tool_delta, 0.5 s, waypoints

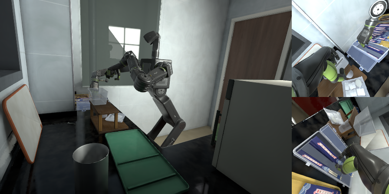R -429 327 1221, -25 97 -8, 44 3 -90, 8, tips 16 31 124, 16 63 125, 7 45 63, -10 43 56, -22 42 51. L -243 140 1079, -14 99 4, 98 14 14, 19, tips 17 -23 107, 17 -70 107, 6 -43 74, -10 -40 66, -22 -39 59. Base. Camera 1214, 2 23 97, 100 -7 0

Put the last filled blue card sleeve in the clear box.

R506501532500497499492t500509497i501493498m500500500r500500500l500500500 L500500500500500500501t500500500i500500500m500500500r500500499l500500499 B500500500
